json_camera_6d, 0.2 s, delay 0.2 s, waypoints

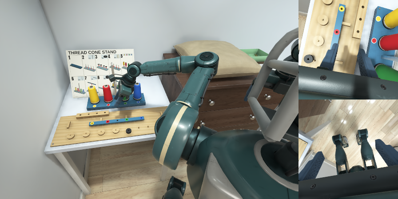R 431 14 546, -4 75 66, 87 36 -35, 110. L -171 8 768, -52 70 50, -18 -66 73, 42. Base. Camera 1417, 4 -75 -66
{"right": {"position": [0.431, 0.014, 0.546], "rotation": [0.496, -0.559, 0.665, 0.867, 0.356, -0.348], "gripper": 0.110}, "left": {"position": [-0.171, 0.008, 0.768], "rotation": [-0.836, -0.290, -0.466, -0.181, -0.656, 0.733], "gripper": 0.042}, "base": [0.000, 0.000, 0.000]}

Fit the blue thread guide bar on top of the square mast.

{"right": {"position": [0.431, 0.014, 0.546], "rotation": [0.496, -0.559, 0.665, 0.867, 0.356, -0.348], "gripper": 0.110}, "left": {"position": [-0.173, 0.096, 0.793], "rotation": [-0.910, -0.173, -0.377, -0.178, -0.658, 0.731], "gripper": 0.042}, "base": [0.000, 0.000, 0.000]}
